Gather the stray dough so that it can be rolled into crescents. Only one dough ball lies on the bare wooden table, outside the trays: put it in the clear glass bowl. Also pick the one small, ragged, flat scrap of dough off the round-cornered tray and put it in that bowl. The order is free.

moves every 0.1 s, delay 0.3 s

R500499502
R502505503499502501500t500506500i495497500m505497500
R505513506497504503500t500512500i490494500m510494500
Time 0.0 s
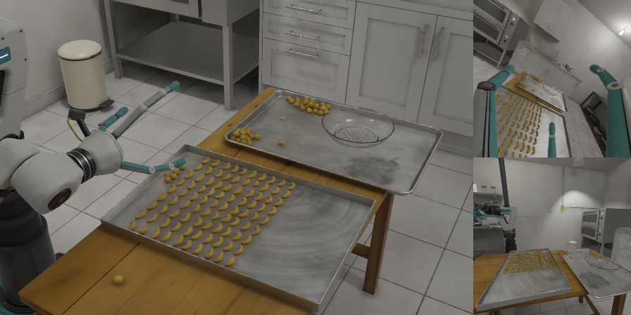C534 R456642497554507584584494446175t500404700i583548700m417548700e339684419

R509525509494507507500t500511500i490494500m510494500
R513535511491510509500t500511500i491495500m509495500
R514544510490513511500t500511500i490495500m510495500
R513548509489516512500t500511500i491495500m509495500
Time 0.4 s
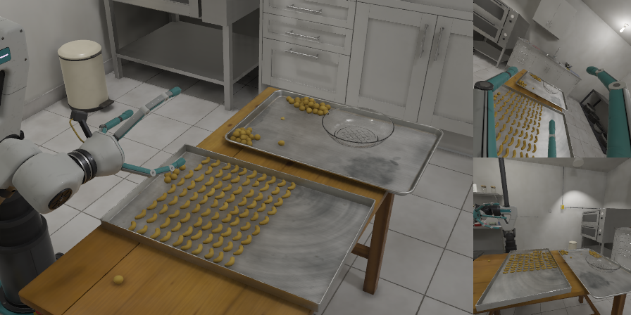C534 R458647498557511581582495443156t500415700i573542700m427542700e339683419

R510550506488517512500t500511500i491494500m509495500
R507550503488517512500t500511500i491494500m509494500
R504550499488518512500t500511500i490495500m509494500
R501549496488518513500t500511500i490495500m510494500
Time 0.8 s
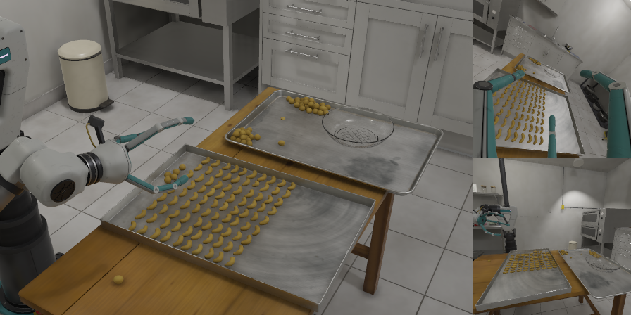C534 R463663499566528569573498431128t500430700i561535700m439536700e339685420

R498546493488519512500t500511500i490494500m510495500
R494545490488519512500t500511500i490494500m510495500
R490543488488519511500t500512500i490494500m510494500
R486541486488519511500t500512500i490494500m510494500
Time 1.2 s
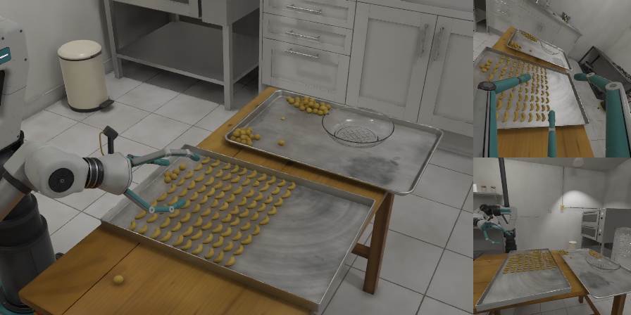C534 R464681497573546550558497419098t500446700i548528700m452528700e339692426

R483539484488519511500t500512500i490494500m510494500
R479537482488520510500t500512500i489494500m511494500
R475535481488520510500t500513500i489494500m511494500
R471533481488520510500t500506500i489494500m511494500
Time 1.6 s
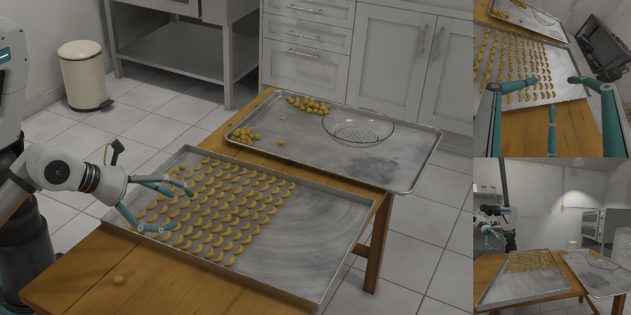C534 R460697490574561527540492409067t500462700i535520700m465521700e337698433

R466531480488520510500t500505500i495497500m505497500
R462530480488520509500t500503499i498499499m502499499
R459528481488519508500t500509498i492495498m508495498e481510513
R457525482488519508500t500501500i499499500m502499500e481508512
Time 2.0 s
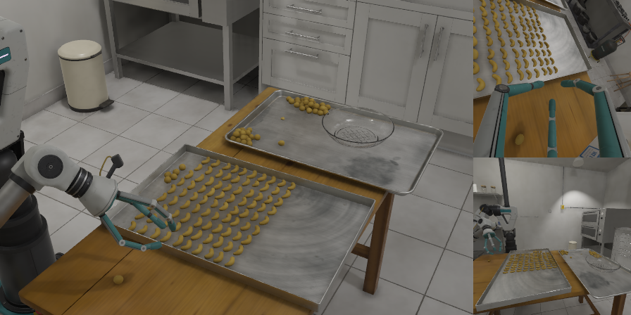C534 R451709482570571502521483404040t500473700i522513700m477513700e334703439

R458522487490516507500t500498501e480507510
R460520496493512505500e477506511
R465517505495507503500e476505509
R471515511497504502500m499500500e477503508
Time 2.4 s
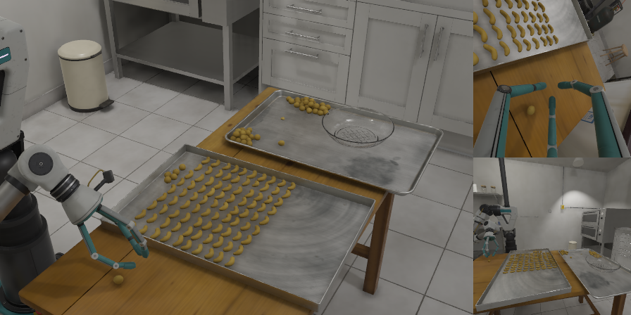C534 R437718474562576479502472404033t500477699i520511699m480512699e327706444

R479512512e481502506
R485509510
R491505507
R495502504
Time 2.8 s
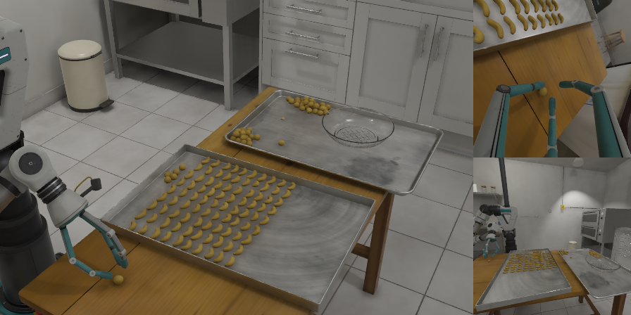C534 R426724476558576472497468405036t500476700i521512699m479512700e320708447

hold
hold
hold
hold
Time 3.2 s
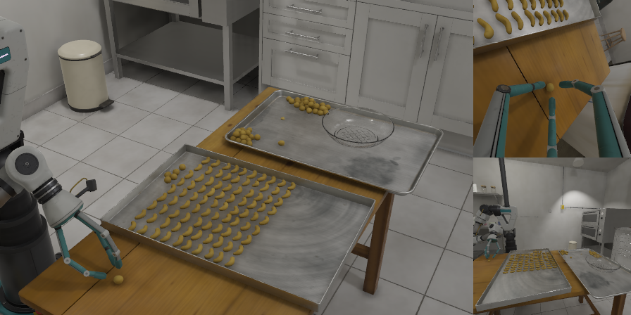C534 R424725477558577472497468405036t500476700i521512699m479512700e318708448

hold
R500498502
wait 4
R502500500
R503501499
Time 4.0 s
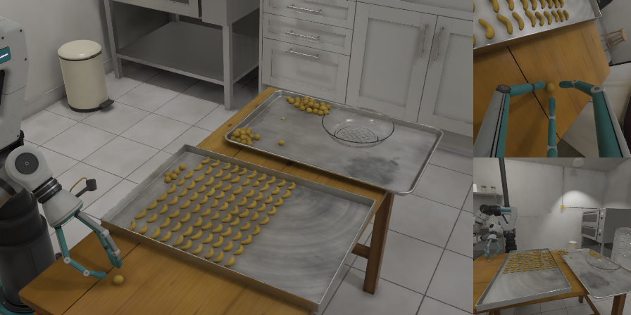C534 R424725477558577472497468405036t500476700i521512699m479512700e318708448

R504502498
R504502498
R504503498
R504503498
R504504498
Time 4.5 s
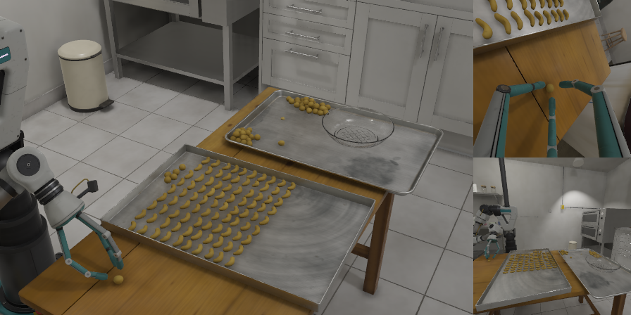C534 R425726476558577472497468405036t500476700i521512699m479512700e318708448

R503504498
R503505499
R502505500
R501505500
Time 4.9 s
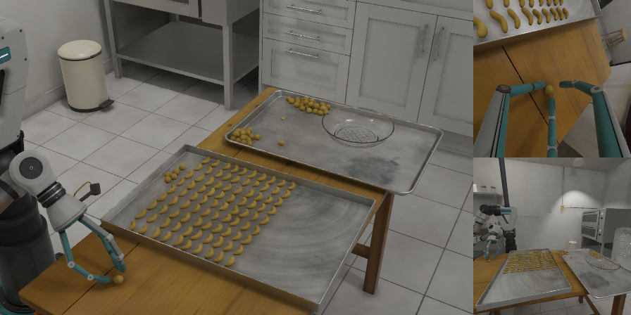C534 R426728475558577472497468405036t500476700i521512699m479512700e318708447

R500506501
R500506501
R500506501
R500506501e496497495
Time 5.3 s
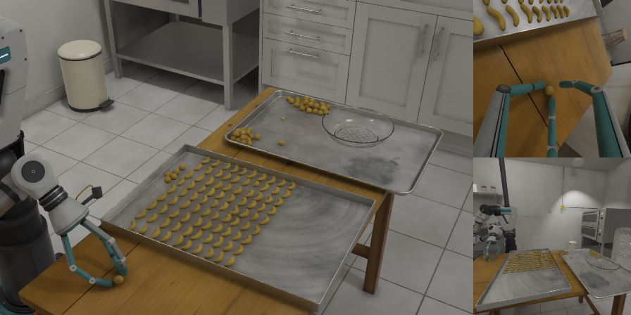C534 R427730475558577472497468405036t500476700i521512699m479512700e317708447

R500499501e499499498
Re499499499
Rt500498500
hold
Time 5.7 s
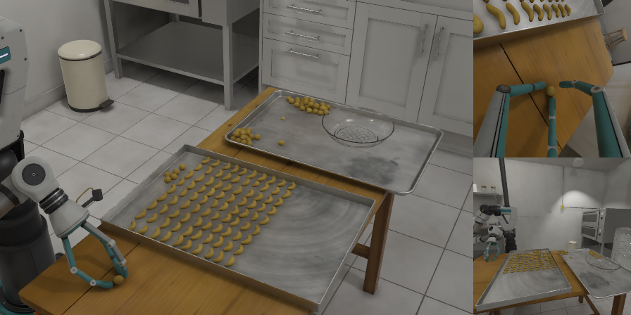C534 R427731475558576472497468405035t500477699i521512700m480513699e317707447

Rt500498500
hold
Rt500500501i498499500m501499500
Rt500506500i494497500m506497500
R500500501t500511500i490494500m510494500
R500501501t500503499i496498499m504498499
Rt500503499i496498499m504498499
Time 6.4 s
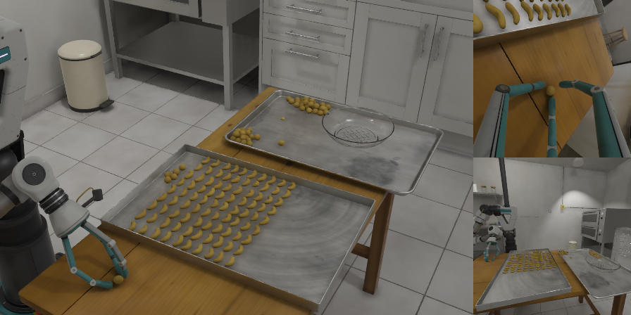C534 R427731475558577472497468405034t500476700i520511699m480511699e317708447

R499501501t500503500i498499500m502499500
Rt500502500i497498500m502498500
Rt500501500m502498500
R500500501t500501499i497498499m503498499
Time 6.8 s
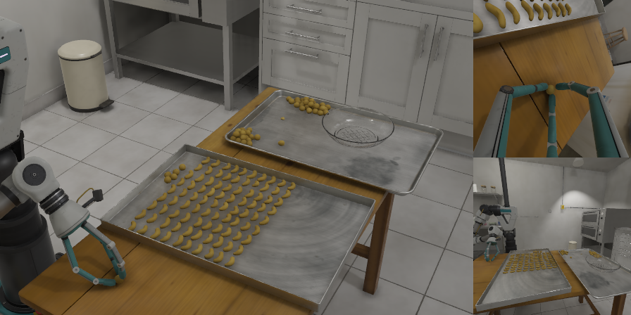C534 R427731475558577472497468405017t500484699i512507699m487508699e317708447

Rt500502500
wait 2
Rm502499500
Rt500501500
hold
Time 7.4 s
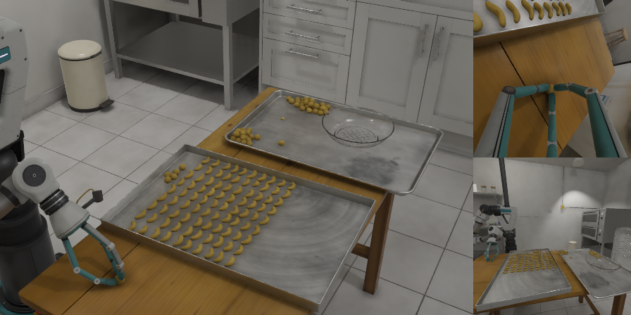C534 R427732475558577472497468405011t500487699i509505698m490506699e316708447

R500498501t500502500i498499500e496501503
R500493501e489504520
R501485501500500499500m502499500e482503537
R500476501t500502499i498499499e480498549
R500469501e482494555
R499466501t500501500i499499500e486489553
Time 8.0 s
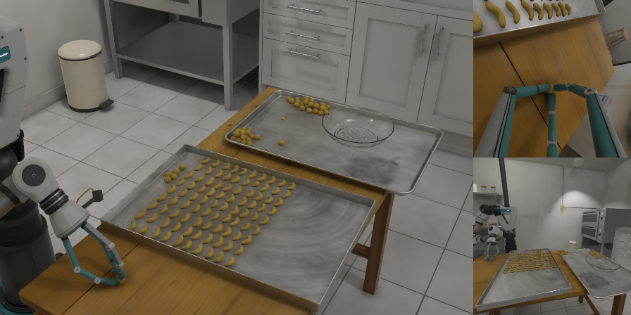C534 R427730475558577472497468405009t500488699i509505699m491506699e314709452

R500469501e489485546
R499471501t500501500i498499500m502499499e491481538
R499472500e492480536
R499472500e494479535
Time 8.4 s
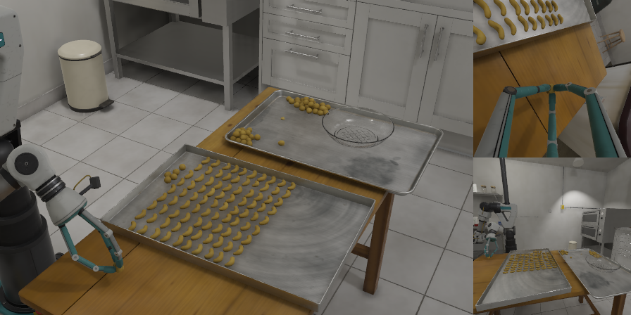C534 R427719475558576473497468405009t500488699i509505699m491505699e310706470

R500473501i499500500m501499500e495479534
R500475501e495478532
R500475502e496477533
R499474501e497476538
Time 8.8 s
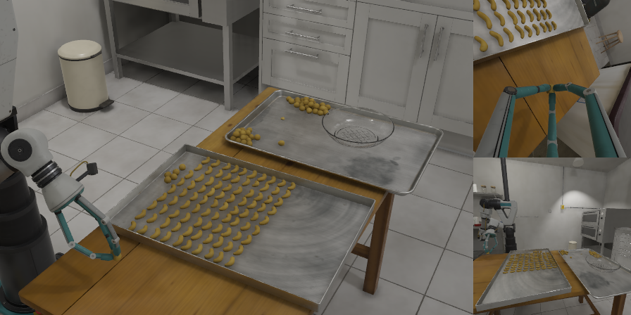C534 R427710475558576472497468405008t500488699i508504699m492505699e308699482

R499475501e497475544
R499479501e496474547
R499486501e497478547
Re499486537
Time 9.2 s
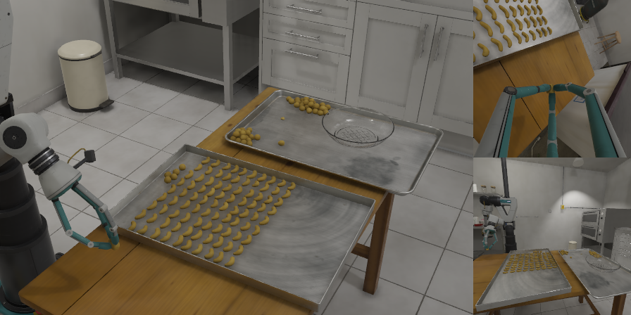C534 R427702475558576472497468405008t500488699i508505699m491505699e307692494

R499498501e499493522
hold
hold
hold
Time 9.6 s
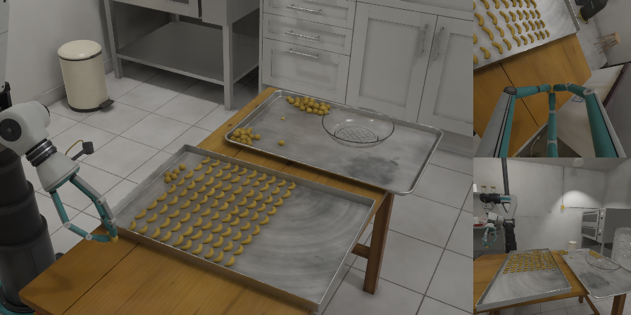C534 R427699475558576472497468405008t500488699i508505699m491505699e306686506

hold
hold
B501501502
B501503505
R501499501500500501500 B502505507
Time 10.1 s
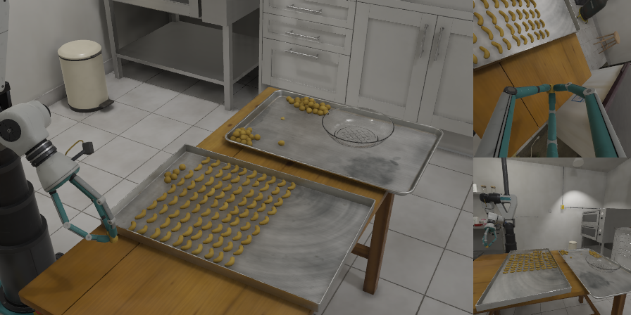C534 R427699475558576472497468405008t500488699i508505699m492505699e306686507

B503506509
B503507511
B503507513
B504508514
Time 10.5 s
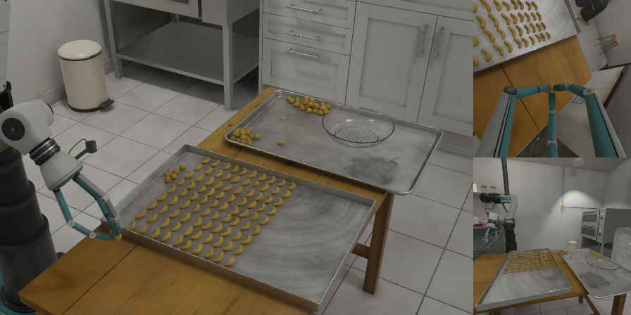C534 R430699478558577473499468405008t500488699i508505699m492505699e309686508

B504509514
B504509515
B504509516
B504509515
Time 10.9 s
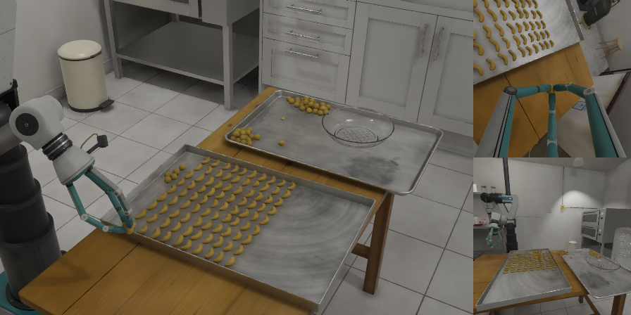C534 R436699483559577476503468405008t500488699i508505699m492505699e314686509

B504509514
B504509514
B504508513
B503507511
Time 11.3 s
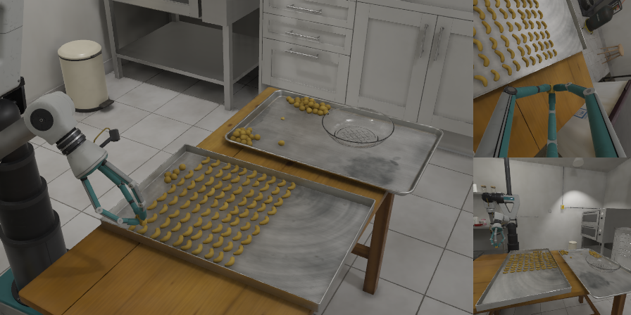C534 R442699490560577478507468406008t500488699i508505699m492505699e319686510

R499499501 B503505509
B502504508
B502503506
hold
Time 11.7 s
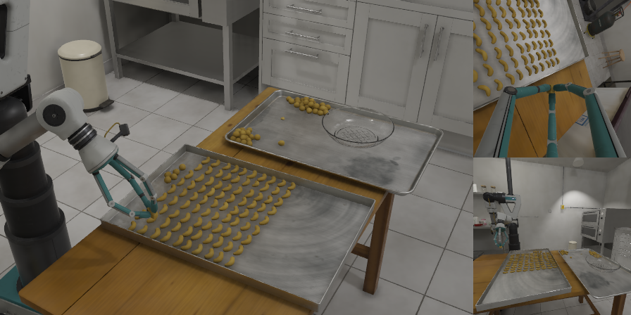C534 R447699496561577480510468406008t500489699i508505699m492505699e323686511

hold
hold
hold
hold
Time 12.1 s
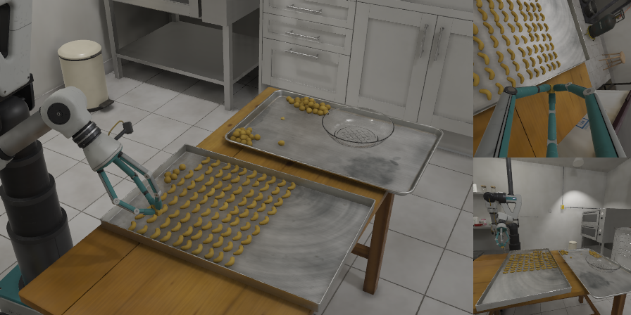C534 R448699497561577481511468406007t500489699i508505699m492505699e324686511

hold
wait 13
B499508500
B498523500
B496539499
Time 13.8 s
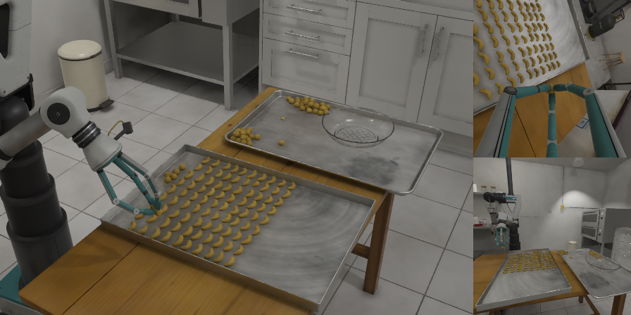C534 R448699497561577481511468406007t500489699i508505699m492505699e324686511

B495549499
B495552499
B496546499
B496534500
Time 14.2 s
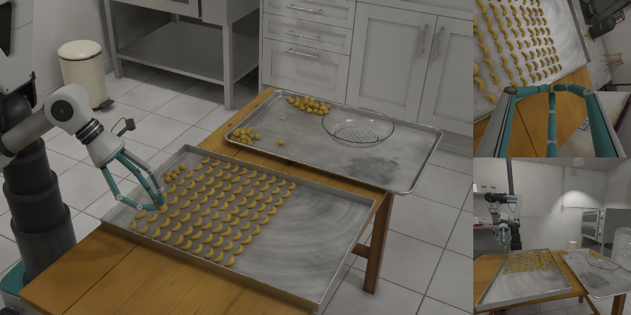C534 R451699507561577482511469406007t500489699i508505699m492505699e329686526

B498517500
B500504503
B503501512
B505506524
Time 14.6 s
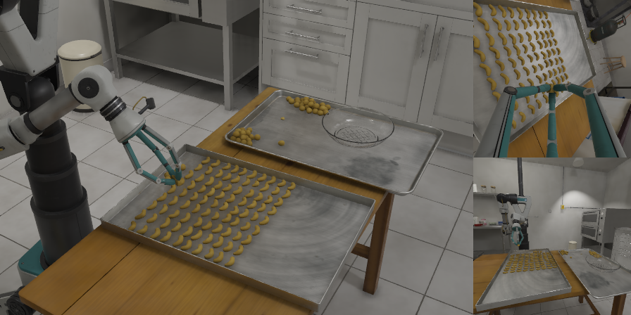C534 R458699528561577480511467406007t500489699i508505699m492505699e333686540

B507513536
B509519547
B511523556
B512524564
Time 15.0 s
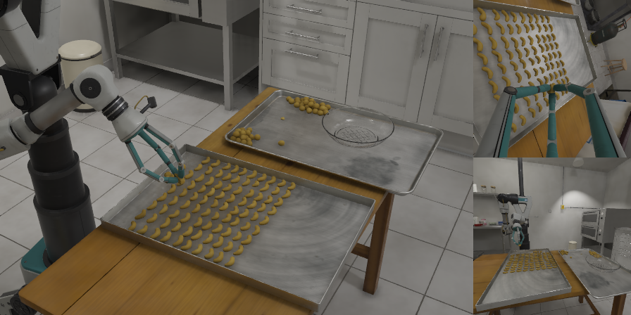C534 R460699529562577484516468406007t500489699i508505699m492505699e338686539

B513524571
B514525575
B514526577
B514526577
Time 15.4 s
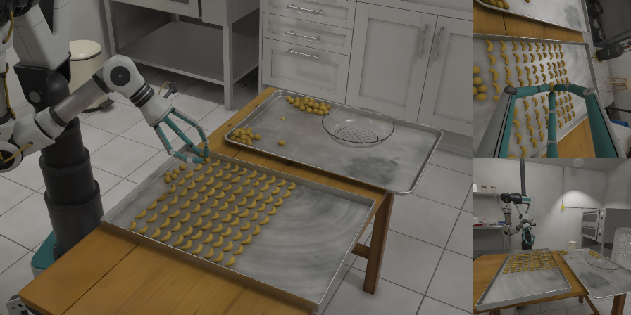C534 R476699557564577495532468411007t500489699i508505699m492505699e355686544

B514526575
B514525572
B512523566
B511520558
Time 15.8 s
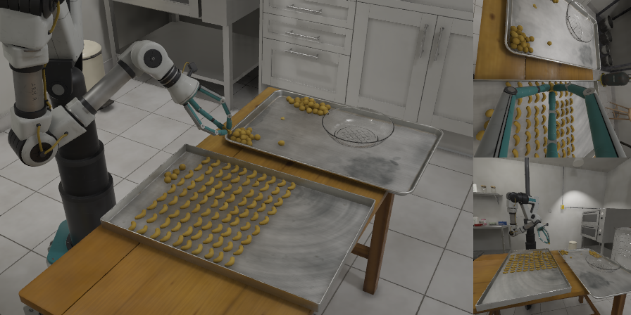C534 R489699592563577510552468421007t500489699i508505699m492505699e374686551

B509517549
B508513539
B505509527
B503505515
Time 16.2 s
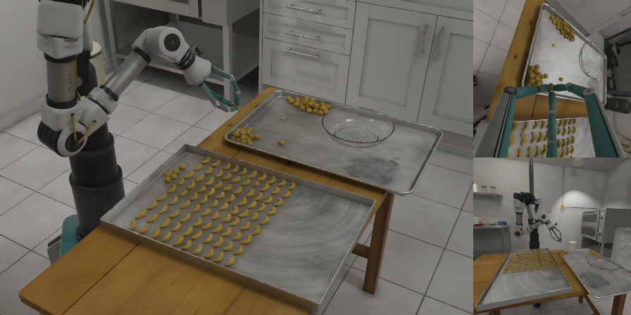C534 R493699623560577522566468432007t500489699i508505699m492505699e387686560

hold
hold
hold
hold
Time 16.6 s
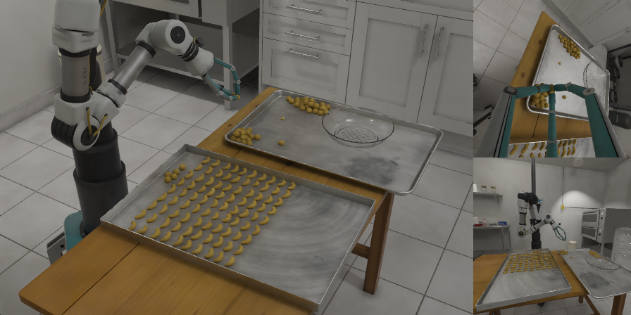C534 R492699634558577526570468437007t500489699i508505699m492505699e390686563

hold
hold
R510500500
R524501498
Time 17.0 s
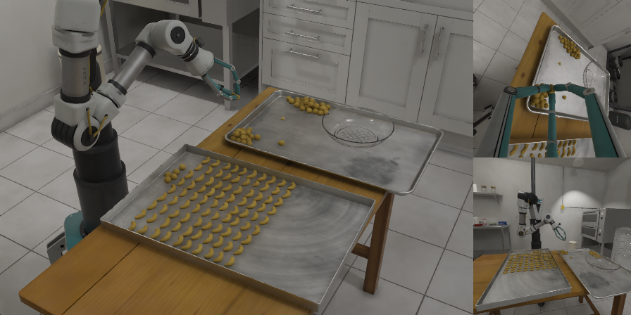C534 R493699634558577526570468437007t500489699i508505699m492505699e390686563

R541502496
R553504495499500501500e546504507
R563504494e554503508
R568504493499501502500e558500508
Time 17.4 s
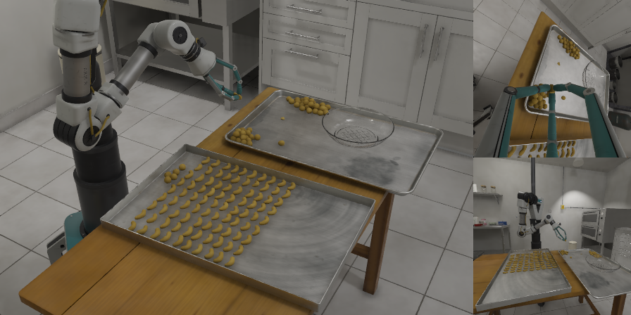C534 R497700633559577526570468437007t500489699i508505699m492505699e395687564

R571504493e558497508
R571504493e558495507
R571504492500501501500e557492506
R571504492e557489505
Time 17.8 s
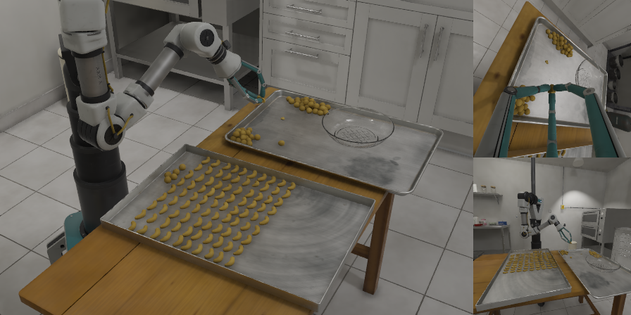C534 R518702631557578525571468437007t500489699i508505699m492505699e414687567

R571503492500501501500
R571503492499501501500
R571503493
R571504493499501501500
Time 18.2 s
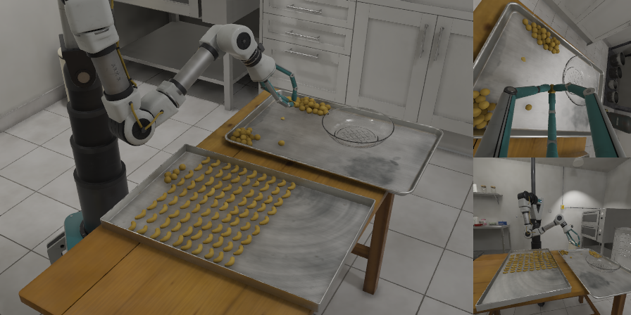C534 R542704628556579524571470436007t500489699i508505699m492505699e433684569

R571506492
R570508493e552471506
R564518494500500500500
R555527496
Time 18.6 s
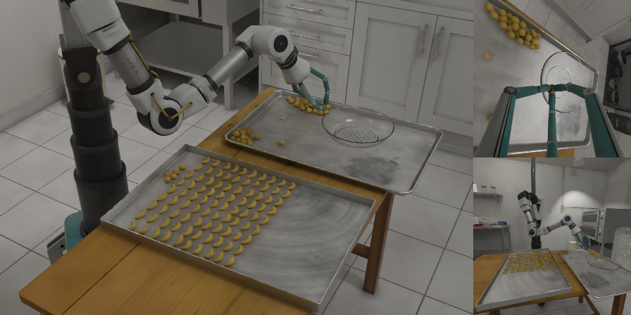C534 R566706626555580523571470436007t500489699i508505699m492505699e451677573

R540537498500500500500
R526540500
R514539502
R507533503
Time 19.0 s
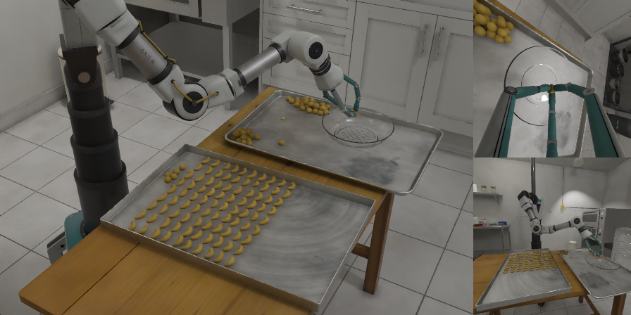C534 R587713624554581523571471436007t500489699i508505699m492505699e464668576

R503525503
R501517502
hold
R499503501
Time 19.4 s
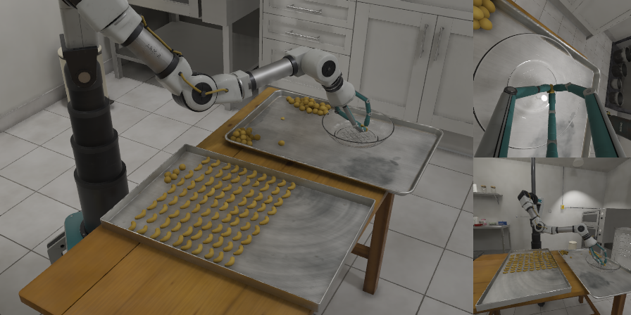C534 R593725624554581523571471436007t500489699i508505699m492505699e467666578

hold
hold
hold
Ri500500499m500501500
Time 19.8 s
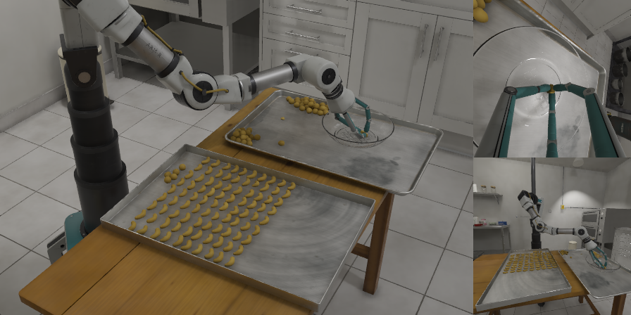C534 R593729624554581523571471436007t500489699i508505699m492505699e467666579

Rt500498500i502501500m497502500
Rt500493500i507504500m493504500
Rt500491501i510506501m491505501
Rt500493500m493504500
Rt500497500m496502500
Rt500499500
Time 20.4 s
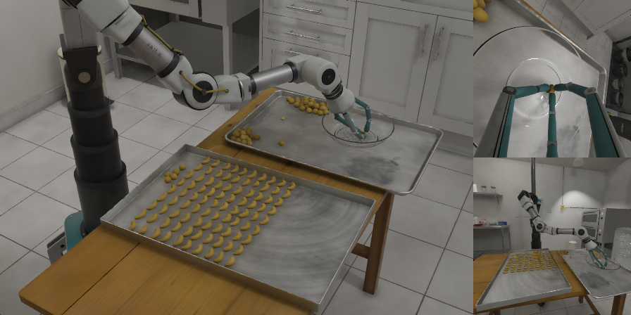C534 R593729624554581523571471436018t500484699i513507699m487508699e467666579

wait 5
R499498500
hold
hold
R497487499
R495475499
R490461499499501502500
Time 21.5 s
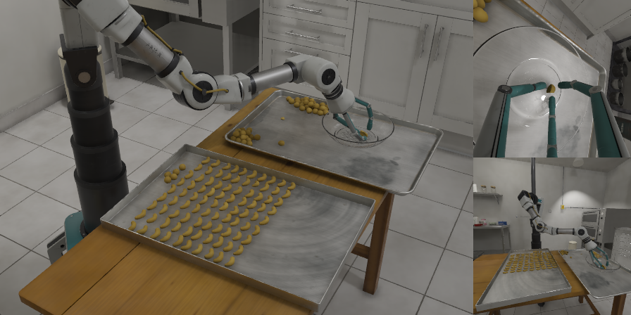C534 R593729624554581523571471436030t500479699i518511700m482511699e467666579

R484452502498501504500e503498496
R473451509496500508500
R462456517495500511500
R451469526494500514500
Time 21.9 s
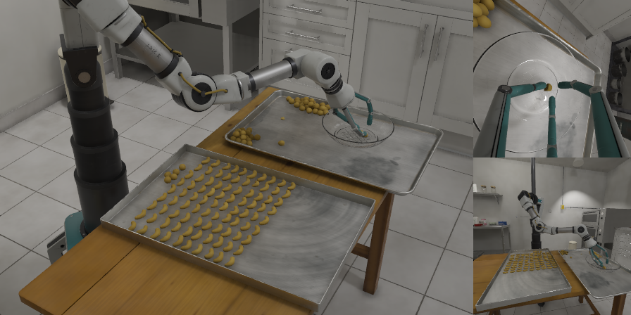C534 R591721624554581522571471435030t500479699i518511700m481511699e466667578

R445482531494500515500
R442491534493500516500
R441495535493500517500
R441497536493500517500
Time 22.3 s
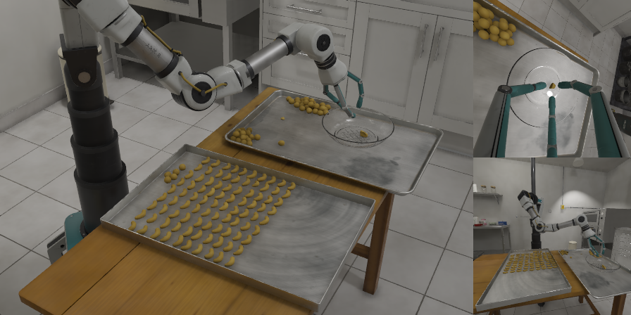C534 R579708629544588518574476437030t500479699i518511700m481511699e465667582

R442498536493500517500
R442499535493500517500e495494531
R443502535493500516500
R448511531494500515500
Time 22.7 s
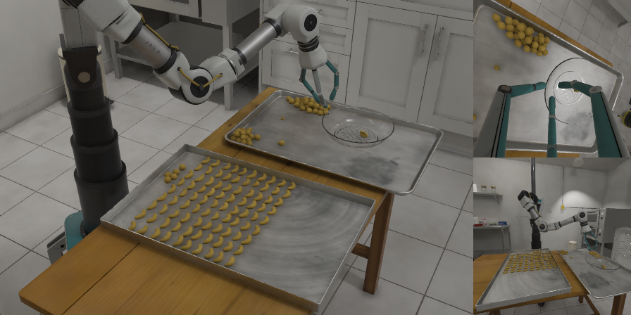C534 R558708640527596511577485438030t500479699i518511700m481511699e462666592

R455522527494500513500
R468532519495500511500
R480537512496500509500
R490535506
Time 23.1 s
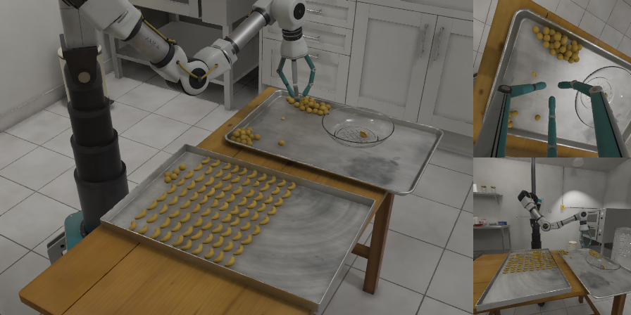C534 R539710651510599504579495439030t500479699i518511700m481511699e459665601

R495530503
R497522501
R498515501
R499508500
